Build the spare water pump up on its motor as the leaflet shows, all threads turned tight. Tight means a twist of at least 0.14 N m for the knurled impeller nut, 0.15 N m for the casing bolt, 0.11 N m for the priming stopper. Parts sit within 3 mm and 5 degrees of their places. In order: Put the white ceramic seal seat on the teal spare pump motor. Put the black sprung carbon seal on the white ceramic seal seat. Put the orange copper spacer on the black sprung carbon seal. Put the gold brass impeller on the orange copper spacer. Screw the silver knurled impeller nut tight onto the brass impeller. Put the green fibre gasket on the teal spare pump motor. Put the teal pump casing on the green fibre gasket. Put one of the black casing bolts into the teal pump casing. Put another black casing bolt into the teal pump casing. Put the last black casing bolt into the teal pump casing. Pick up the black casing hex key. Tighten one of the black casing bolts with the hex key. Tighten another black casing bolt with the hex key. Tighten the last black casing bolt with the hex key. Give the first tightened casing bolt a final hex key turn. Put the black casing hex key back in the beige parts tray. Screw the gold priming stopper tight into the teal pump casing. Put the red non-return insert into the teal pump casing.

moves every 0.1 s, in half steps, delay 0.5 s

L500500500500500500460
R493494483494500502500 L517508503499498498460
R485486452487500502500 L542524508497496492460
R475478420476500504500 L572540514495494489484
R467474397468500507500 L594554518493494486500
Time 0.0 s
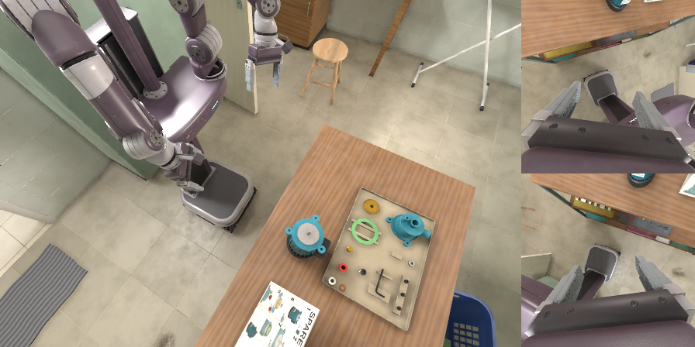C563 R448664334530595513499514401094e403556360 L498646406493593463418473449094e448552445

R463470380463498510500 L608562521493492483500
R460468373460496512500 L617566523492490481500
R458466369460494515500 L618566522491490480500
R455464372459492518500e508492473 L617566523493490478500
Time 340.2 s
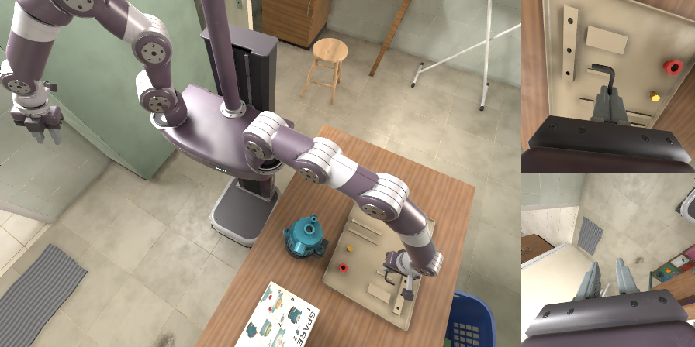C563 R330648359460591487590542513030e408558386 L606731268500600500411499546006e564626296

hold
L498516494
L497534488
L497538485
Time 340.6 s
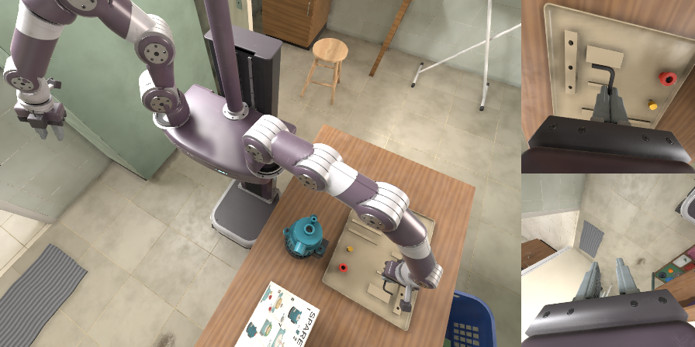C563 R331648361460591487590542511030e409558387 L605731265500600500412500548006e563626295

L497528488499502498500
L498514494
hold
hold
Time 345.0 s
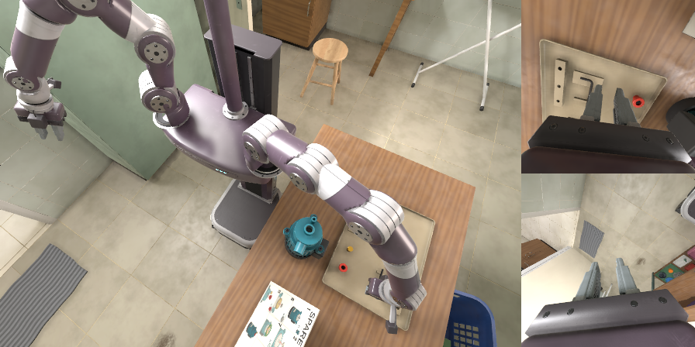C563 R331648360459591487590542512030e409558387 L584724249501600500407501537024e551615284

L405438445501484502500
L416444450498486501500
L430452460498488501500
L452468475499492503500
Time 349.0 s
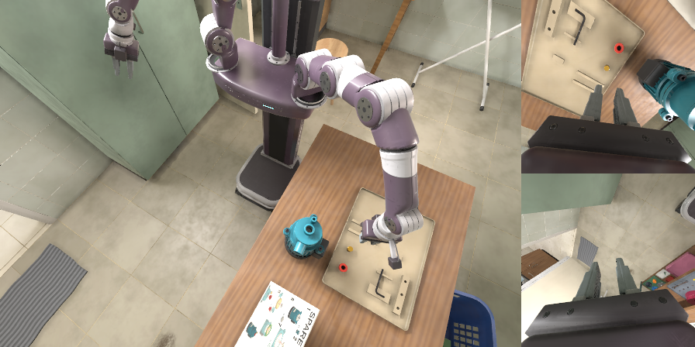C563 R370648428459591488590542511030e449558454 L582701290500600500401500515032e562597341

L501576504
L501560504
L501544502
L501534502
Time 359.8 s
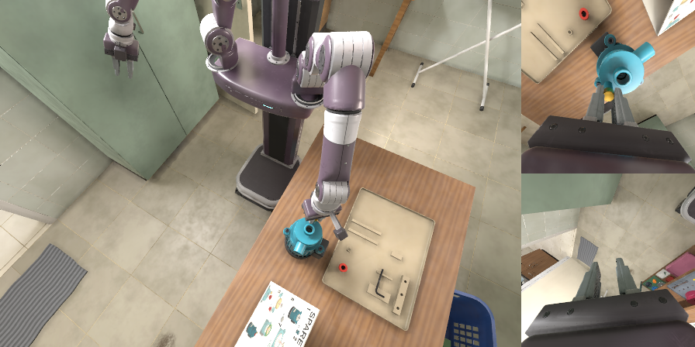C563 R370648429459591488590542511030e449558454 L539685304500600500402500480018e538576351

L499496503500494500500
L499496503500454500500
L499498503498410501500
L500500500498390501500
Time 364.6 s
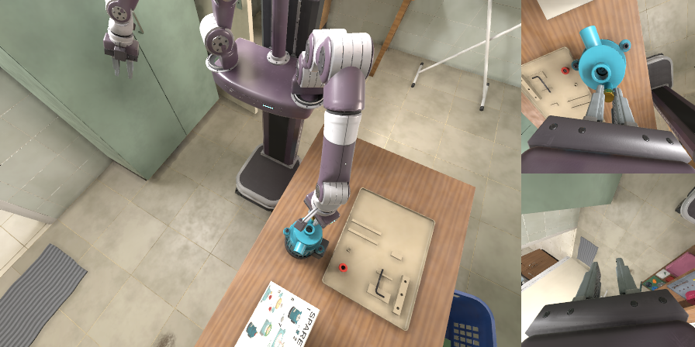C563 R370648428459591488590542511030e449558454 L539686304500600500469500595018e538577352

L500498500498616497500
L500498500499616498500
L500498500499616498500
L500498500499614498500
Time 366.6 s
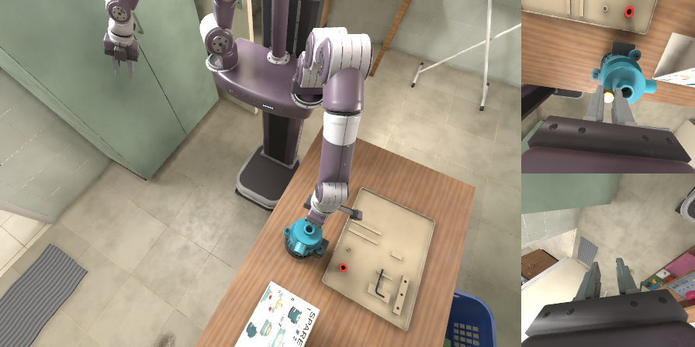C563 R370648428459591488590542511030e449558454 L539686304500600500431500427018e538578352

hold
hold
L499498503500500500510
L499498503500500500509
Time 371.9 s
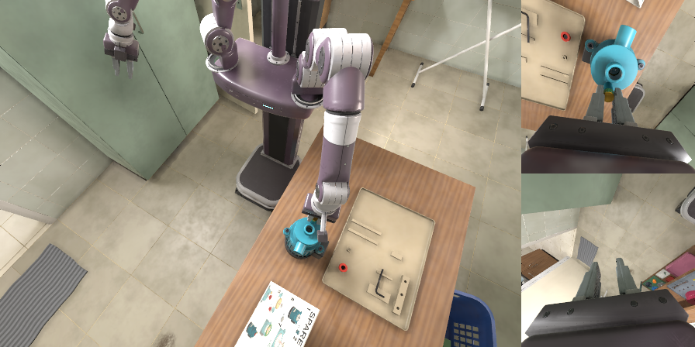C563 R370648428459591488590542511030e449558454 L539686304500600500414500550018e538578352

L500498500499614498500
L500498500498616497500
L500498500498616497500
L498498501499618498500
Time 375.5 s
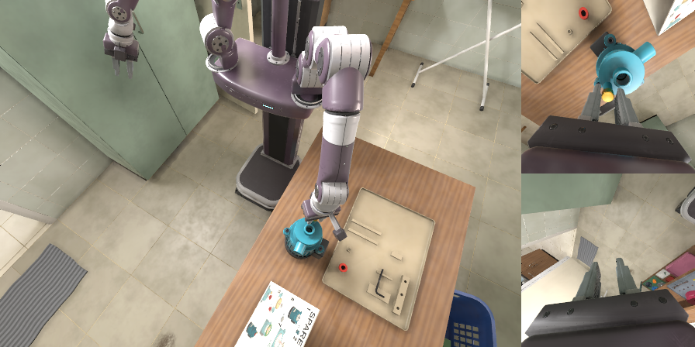C563 R370648429459591488590542511030e449558454 L539686304500600500405500469027e538578352

L501500502500390500500
L501500502501390502500
L501498502501390502500
L501498502501392502500
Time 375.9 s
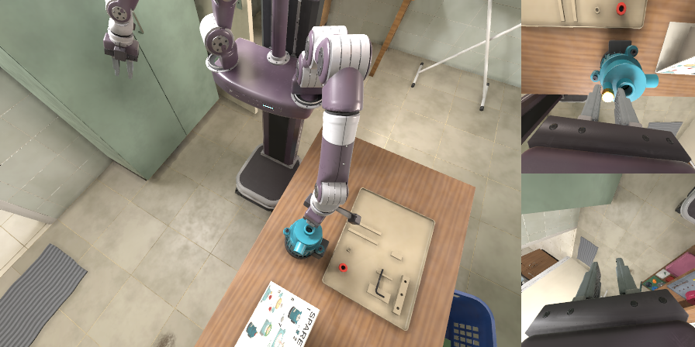C563 R370648429459591488590542511030e449558454 L539686304500600500462500408027e538578352

L501498502500392500500
L501498502500392500500
L500498500498392501500
L501498502499394503500
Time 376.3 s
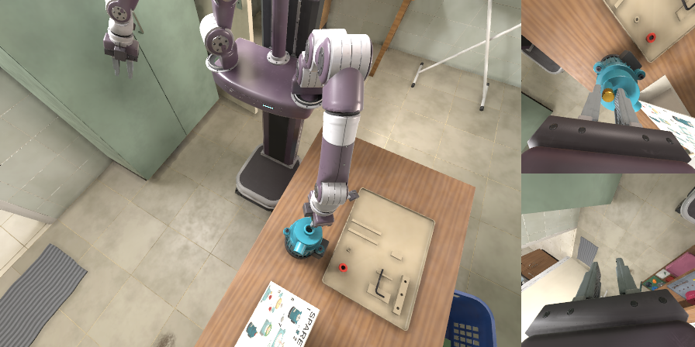C563 R370648429459591488590542511030e449558454 L539687304500600500539500408027e538578351

L501498502499392503500
L501498502501416502500
L501498502500458500500
hold
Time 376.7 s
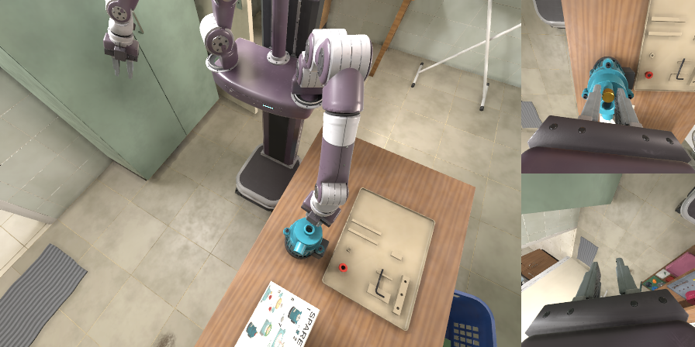C563 R370648429459591488590542511030e449558454 L539686304500600500593500463027e538578351

hold
hold
L499498503500500500473
hold
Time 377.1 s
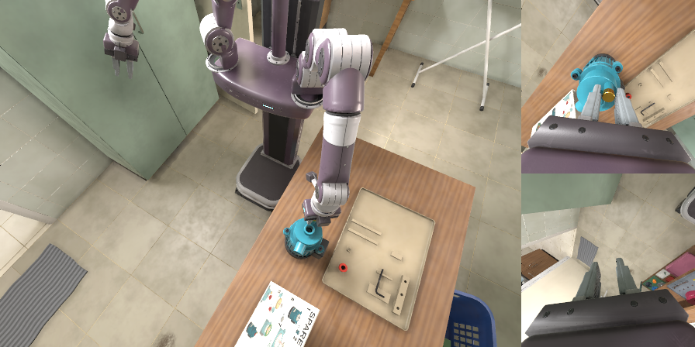C563 R370648429459591488590542511030e449558454 L539687304500600500598500519027e538578351

L501498502
hold
L499498503500526500500
L499498503500570500500
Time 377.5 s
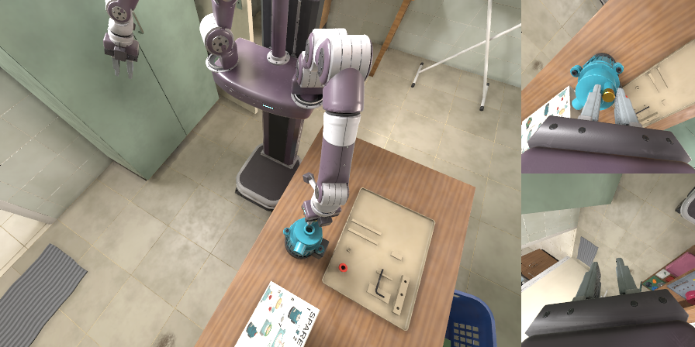C563 R370648429459591488590542511030e449558454 L539687304500600500598500520019e538578351

L499498503500602500500
L499498503499610498500
L499498503499612498500
L499498503499614498500
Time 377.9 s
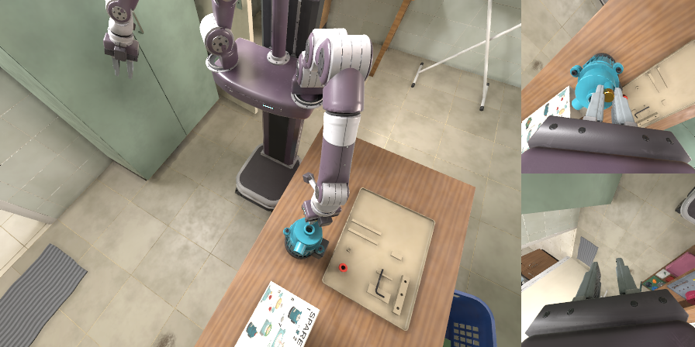C563 R370648429459591488590542511030e449558454 L539687304500600500599500513018e538578351

L499498503499616498500
L499498503499616498500
L499498503499614498500
L499498503499616498500
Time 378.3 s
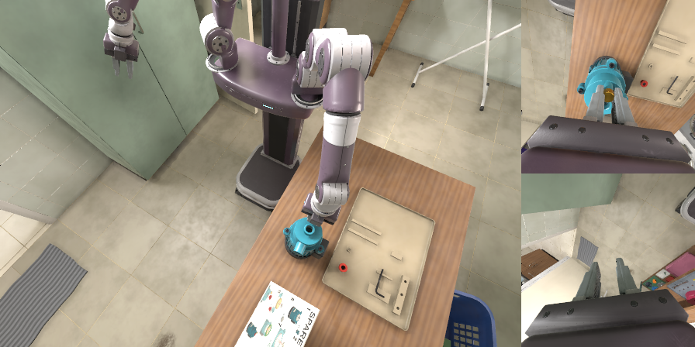C563 R370648428459591488590542511030e449558454 L539687304499600500581500441018e538578352

L502498503499618498500
L502498503499618498500
L501498502499592498500
L499498503499548498500
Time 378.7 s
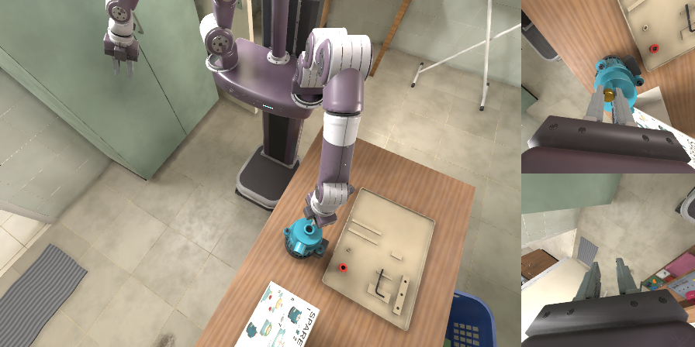C563 R370648429459591488590542511030e449558454 L539687304499600500512500401019e538578352

hold
hold
L501498502498524501500
L501498502500546500500
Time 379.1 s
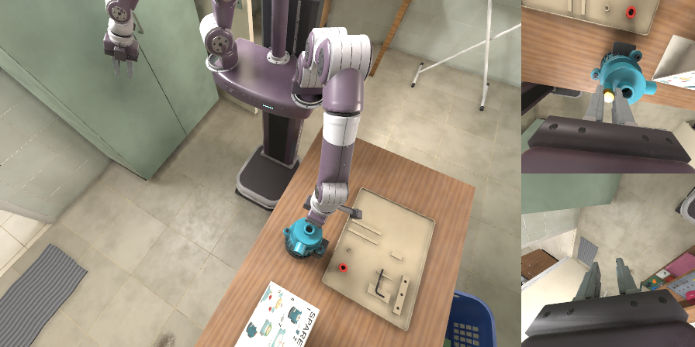C563 R370648429459591488590542511030e449558454 L539687304500600500436501423019e538578352

L501498502500554500500
L501498502500548500500
L501498502500530500500
L499498503500514500500
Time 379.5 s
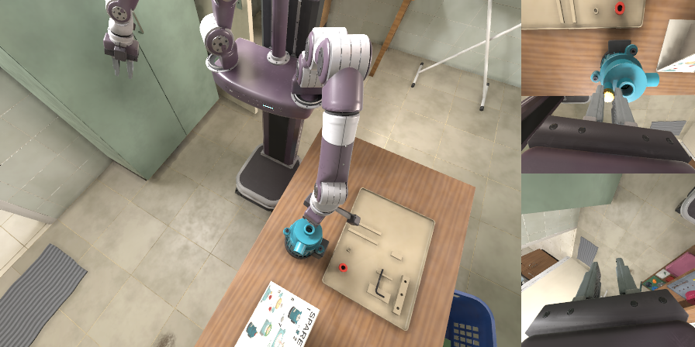C563 R370648429459591488590542511030e449558454 L539687304500600500427500432019e538578352

hold
hold
L499498503498500501528
hold
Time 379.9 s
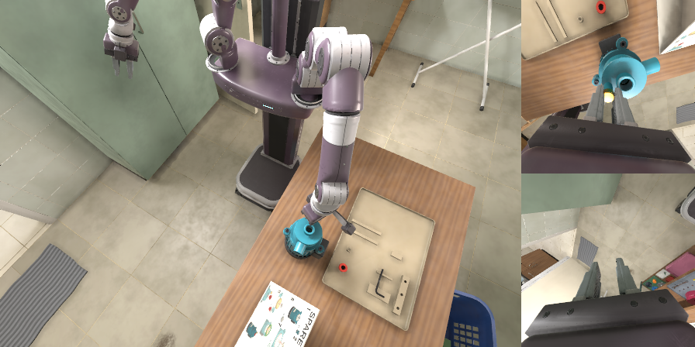C563 R370648428459591488590542511030e449558454 L539687304500600500411500454018e538578352

hold
hold
L501496502
L501486502
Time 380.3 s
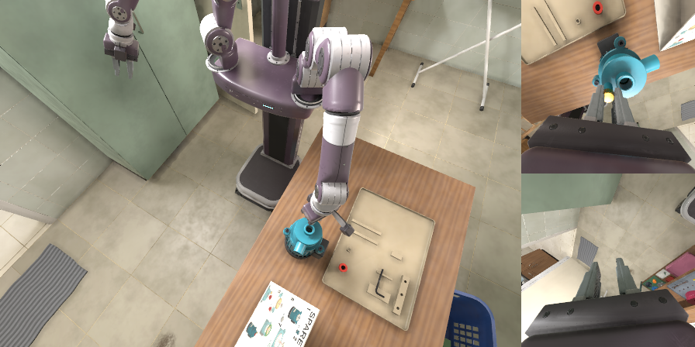C563 R370648428459591488590542511030e449558454 L539687304500600500411500454036e538578352

L501474502
L504462499
L508456497501494502500
L513464494501472504500
L515478490501450509500
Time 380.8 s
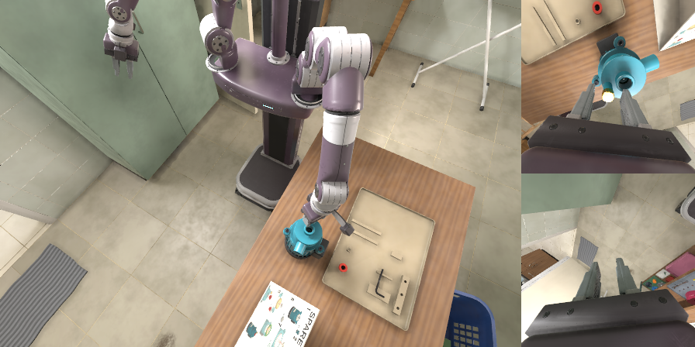C563 R370648428459591488590542511030e449558454 L539686304500600500411500455046e538577352

L515488490503438512500
L512494489503436512500
L517496489503438512500
L518496488503436512500
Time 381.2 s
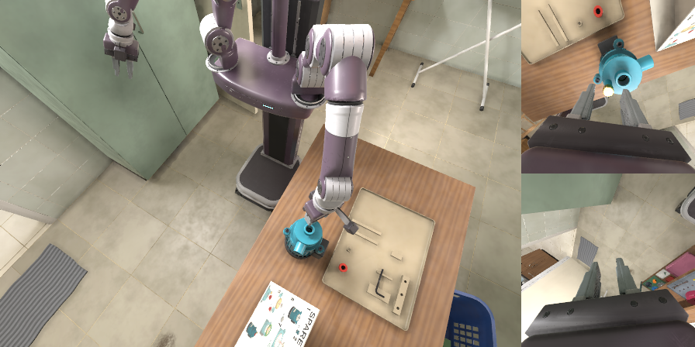C563 R370648429459591488590542511030e449558454 L540679303499600500413499451046e539574355

L522496485503436512500
L524496482503436512500
L529496478503438512500
L532496476506438513500
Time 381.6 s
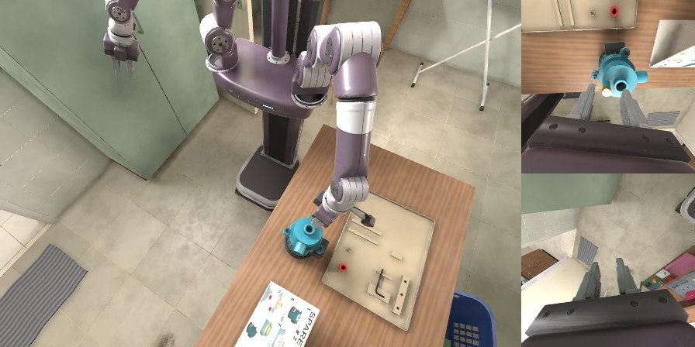C563 R370648428459591488590542511030e449558454 L543677301492600499442495419046e543575354

L535496474506436513500
L535498474506436513500
L532498476506438513500
L528498481507438514500
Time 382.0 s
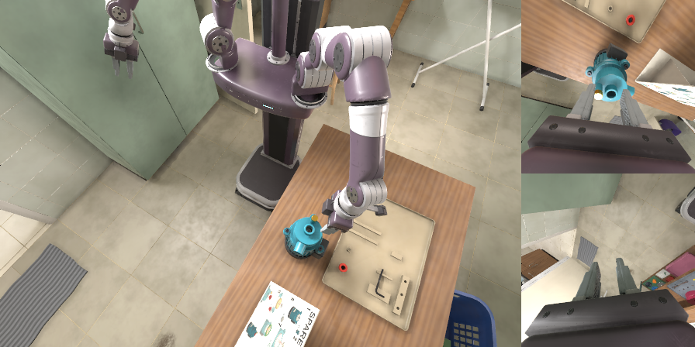C563 R370648429460591488590542511030e449558454 L548676296483598496491494401046e548577353

L523500484507438514500
L520502484506438516500
L517504486508440516500
L517506486510438518500
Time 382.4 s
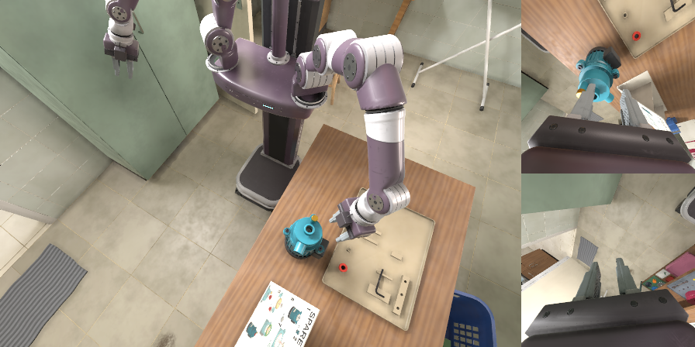C563 R370648428459591488590542511030e449558454 L555676291477597492537501407046e553580350

L517508486510440518500
L518510488510440518500
L517512489511440519500
L514514488511440519500
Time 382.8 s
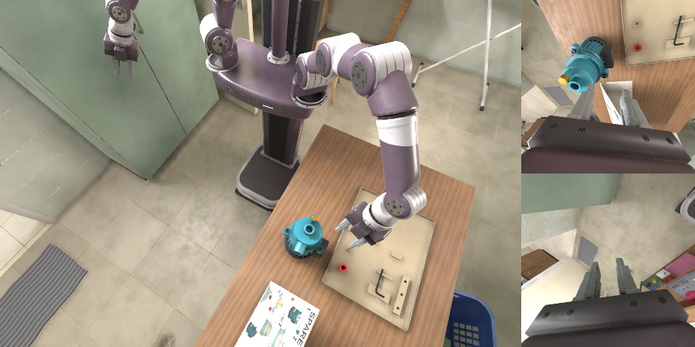C563 R370648428459591488590542511030e449558454 L559677287472595486569510429046e558583349

L514516488511440519500
L514518488512440521500
L512522489511440524500
L510524491511440524500
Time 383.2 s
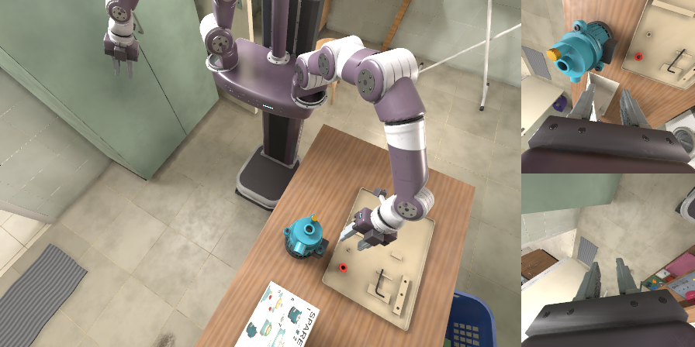C563 R370648428459591488590542511030e449558454 L563679284467592480591525466046e561586348

L512526492513442523500
L510528493513444523500
L509530492512442525500
L507532493513442527500
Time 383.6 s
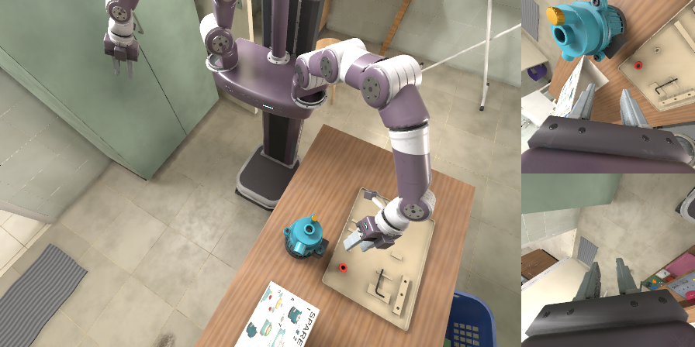C563 R370648428459591488590542511030e449558454 L566684281464589472590542515046e565590347

L508534494513442527500
L507538496513442527500
L507538496512444528500
L507538496513446530500
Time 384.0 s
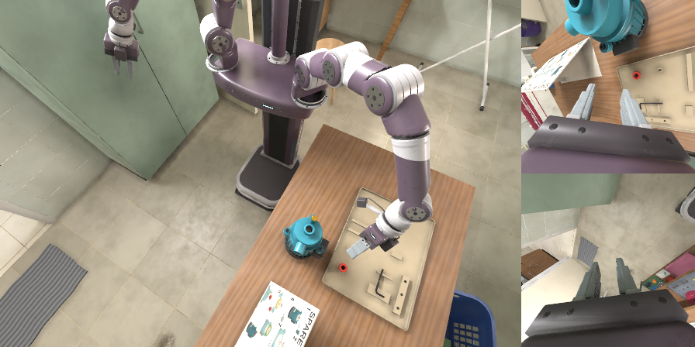C563 R370648428459591488590542511030e449558454 L568689279462586466570551550046e568594346

L507536496513446530500
L504536495514444532500
L502534496514446532500
L503534498514446532500
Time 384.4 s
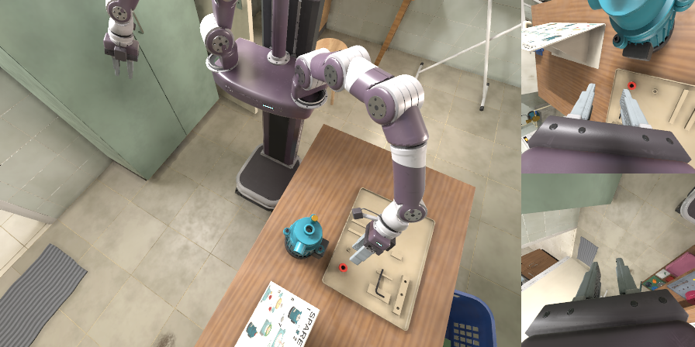C563 R370648428459591488590542511030e449558454 L570697277462582459532554578046e570600344

Re500500500 L505536497512446533500e510528491
L505534497512448533500
L505536497513448534500
L505532497512452533500
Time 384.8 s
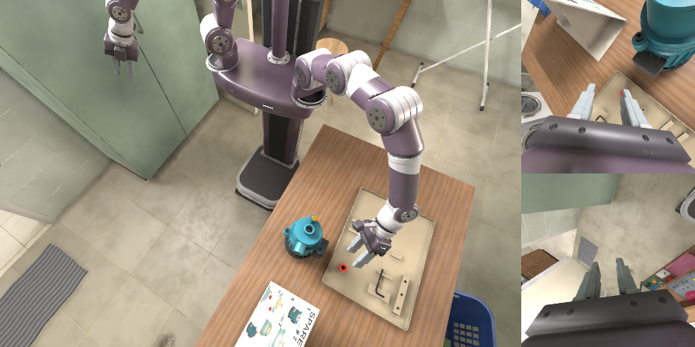C563 R370648428459591488590542511030e449558454 L571705276461579451487547587046e572607343

L503522501507468522500
L501506502
hold
hold
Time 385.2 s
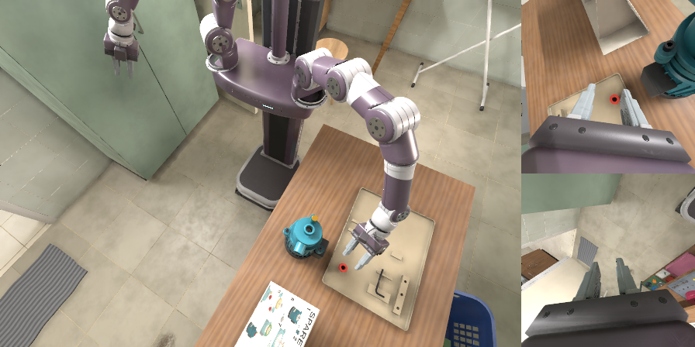C563 R370648428459591488590542511030e449558454 L572713275463575445445530578046e574613341

L500512500506480516500
L502530499510462529500
L503544498509464528500
L503548498506476516500
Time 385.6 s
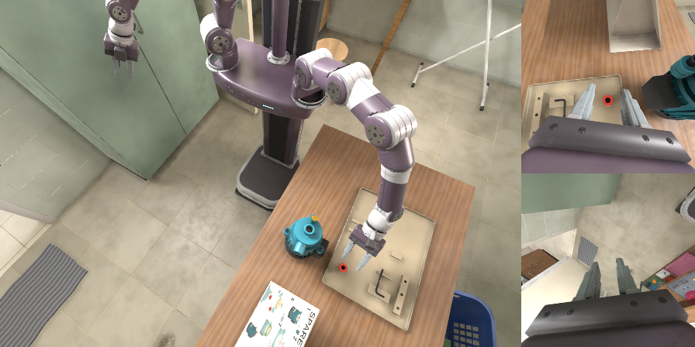C563 R370648428459591488590542511030e449558454 L573717274465573442428518567046e575616341

L503544501503488508500
L501536502
L499520503
hold
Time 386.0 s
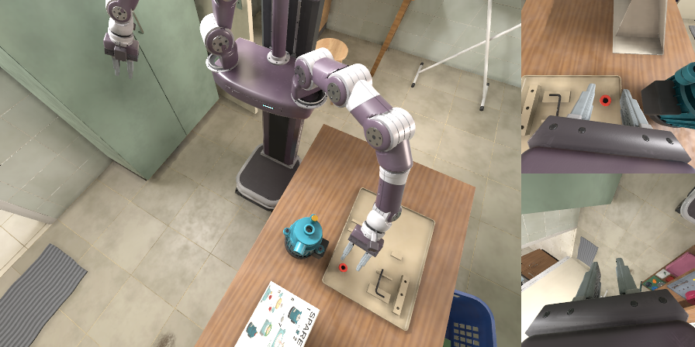C563 R370648428459591488590542511030e449558454 L573723274465571439415504552046e575622340

hold
hold
L498516497
L496534491
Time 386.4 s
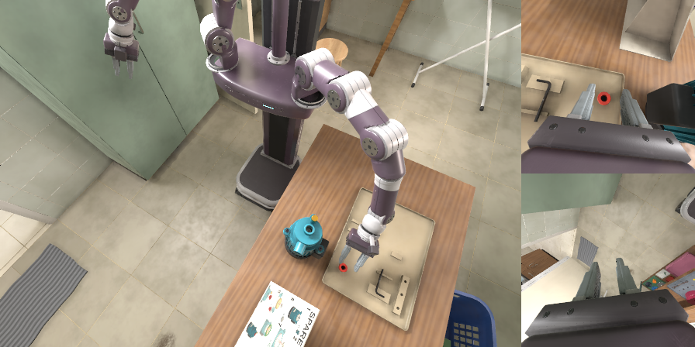C563 R370648428459591488590542511030e449558454 L573731274466571438412499548046e576630340

L496540491
L498532494499500498500
L499526498
L500518500
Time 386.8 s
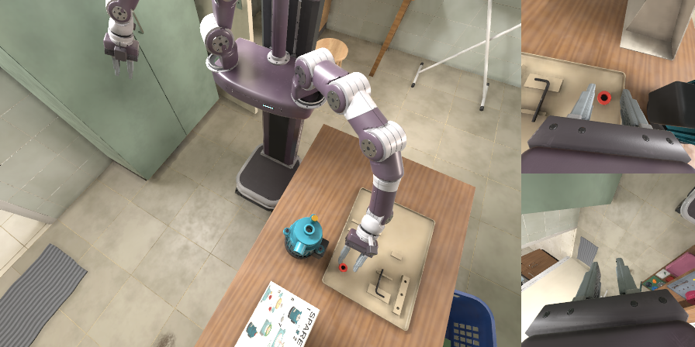C563 R370648429459591488590542511030e449558454 L573734273466571438412500548046e575631340

L501514502
L501512502
hold
hold
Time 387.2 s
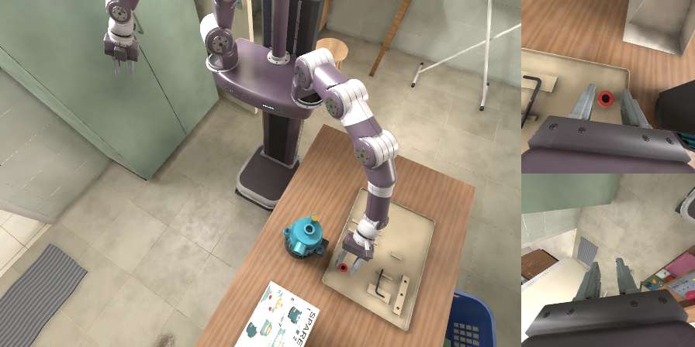C563 R370648428459591488590542511030e449558454 L572740272466571438412500548046e574640340

hold
L499498503500500500460
L499498503500500500460
L499498503500500500460
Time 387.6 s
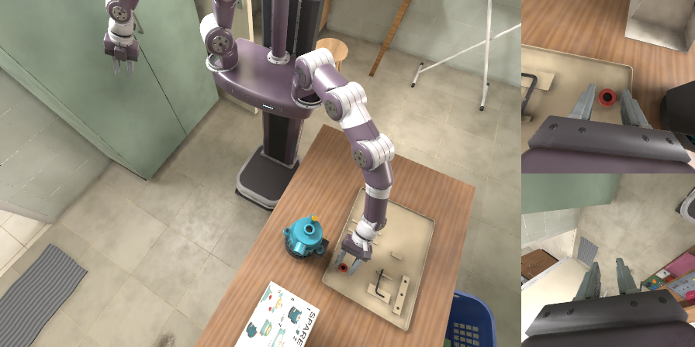C563 R370648428459591488590542511030e449558454 L573743271466571438412500548046e574643340

L499496503500500500490
L498496501500500500490
L498498501500500500490
hold
hold
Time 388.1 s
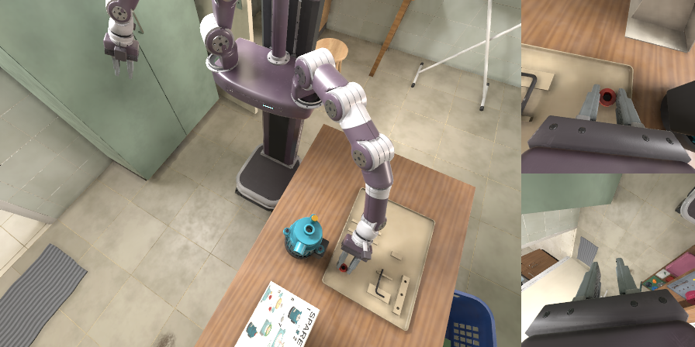C563 R370648428459591488590542511030e449558454 L573743272466571438412500548031e574643340

L499494503
L499486503
L499476503
L498462501
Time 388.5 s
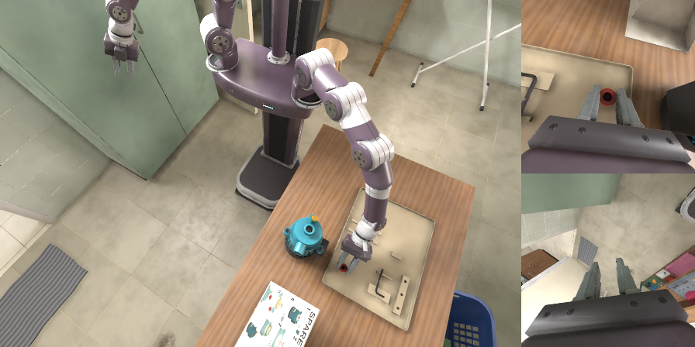C563 R370648428459591488590542511030e449558454 L573743271466571438412500548031e574643340

L496452505
L491440511500502500500
L485426520500504500500
L472410533500508500500
